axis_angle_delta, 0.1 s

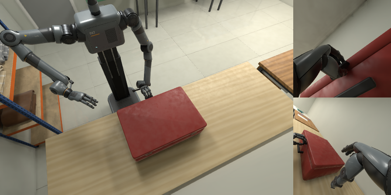R 456 -256 322, 37 37 -85, 61 60 52, 96, tips 17 -13 121, 29 106 123, 6 107 124, -18 107 121. L 472 155 132, 99 -1 -15, -15 0 -99, 18, tips 16 -29 123, 25 -63 123, 6 -63 123, -14 -65 121. Base. Camera 1079 -81 1172, -50 19 -85, 41 91 -4

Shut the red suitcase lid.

right position: 0.0 0.0 0.0; thumb: -0.1 -0.1 0.0; index: 0.0 0.0 0.0; middle: 0.0 0.0 0.0; ring: 0.0 0.0 0.0
left position: -0.8 0.0 0.2; rotation: 0.39 0.92 0.01 0.5; gripper: 2.7; thumb: 0.0 0.5 0.0; index: 0.1 -0.6 0.0; middle: 0.0 -0.6 0.0; ring: 0.0 -0.5 0.0
base: 0.0 0.0 0.0
